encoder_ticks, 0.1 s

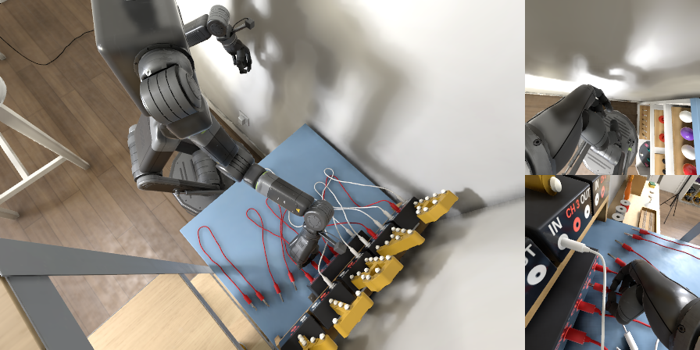R joints 16 7 51 85 -40 -88 113, 268 -625 17, 31 -30 -90, -91 -37 -19, 0, tips 18 38 107, 19 54 108, 6 43 74, -10 40 66, -21 39 59. L joints -16 12 -18 141 5 -100 89, 260 114 110, 3 -64 -77, -54 -66 53, 8, tips 18 -31 106, 18 -63 108, 7 -44 74, -10 -41 66, -21 -39 60. Torso joints 362. Base. Camera 77 -608 940, 13 33 -94, 95 -30 3
2234,2124,2629,3010,1594,1050,3339,0,18,38,107,19,54,108,6,43,74,-10,40,66,-21,39,59,1871,2184,1843,3648,2103,908,3057,8,18,-31,106,18,-63,108,7,-44,74,-10,-41,66,-21,-39,60,362,0,0,2048

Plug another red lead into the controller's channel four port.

2235,2125,2629,3008,1594,1051,3340,0,18,41,104,20,48,106,6,43,72,-10,40,64,-21,39,57,1871,2184,1843,3648,2103,907,3057,8,18,-31,106,18,-64,108,7,-43,74,-10,-40,65,-21,-39,60,362,0,0,2048
